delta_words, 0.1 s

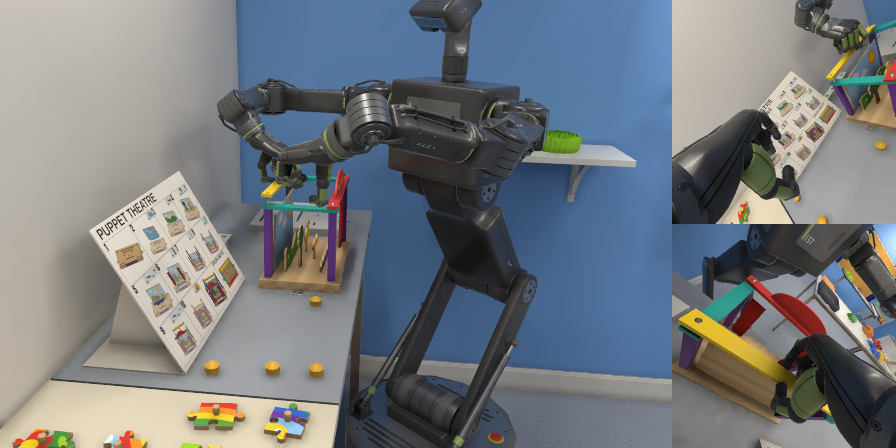R -128 403 1458, 3 100 -8, 99 -4 -12, 10, tips 18 28 106, 19 62 108, 6 45 62, -10 43 55, -22 42 51. L -59 310 1044, -22 96 16, 78 27 -57, 26, tips 16 -18 107, 16 -76 108, 6 -43 74, -10 -40 66, -21 -39 59. Base. Camera 1413, 1 32 95, 100 -2 0

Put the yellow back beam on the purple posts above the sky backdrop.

R down 1 tipaway 1 close 10t500503498i501489494m500500500r500500500l501500501 L right 0 open 1t500500500i500500500m500499499r500500499l500500500 B500500500
